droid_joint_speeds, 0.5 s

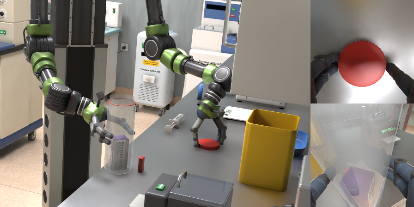R joints 4 2 79 77 -67 10, 634 -104 1017, 87 35 -35, 38 -93 0, 79, tips 0 -53 145, 12 42 146, -12 43 147. L joints 19 9 78 40 -93 67, 534 299 919, 17 1 -98, -1 -100 -1, 82, tips 0 50 146, 12 -49 147, -12 -50 147. Torso joints 816. Camera 2013 -704 1575, -85 44 -29, 44 89 8

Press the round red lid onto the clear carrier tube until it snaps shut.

[0.00, 0.00, 0.00, 0.00, 0.00, 0.00, 0.49, 0.000, 0.000, 0.000, 0.000, 0.000, 0.000, 0.000, 0.000, 0.000, 0.00, 0.00, 0.00, 0.00, 0.00, 0.00, 0.53, 0.000, -0.053, -0.009, 0.000, 0.044, -0.005, 0.000, 0.042, -0.004, 0.000]
